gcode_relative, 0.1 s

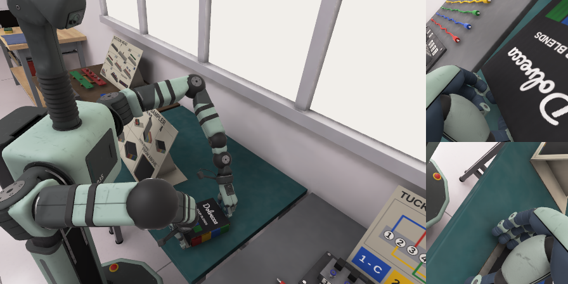R 340 -2 885, 17 -9 -98, -58 79 -17, 57, tips 13 4 105, 18 74 105, 3 74 105, -10 75 102. L 471 138 880, -13 -11 -98, -61 79 0, 9, tips 14 -24 90, 15 -55 91, 5 -37 62, -8 -34 56. Base. Camera 486 -536 1689, -8 81 -59, 99 14 6

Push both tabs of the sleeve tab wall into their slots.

T1 G91 G1 X0.0 Y0.0 Z0.0 A0.0 B0.0 C0.0 S57.8
T1 M100 (ring) -1.0 -0.9 0.9
T2 G91 G1 X0.0 Y0.0 Z0.0 A0.0 B0.0 C0.0 S9.2
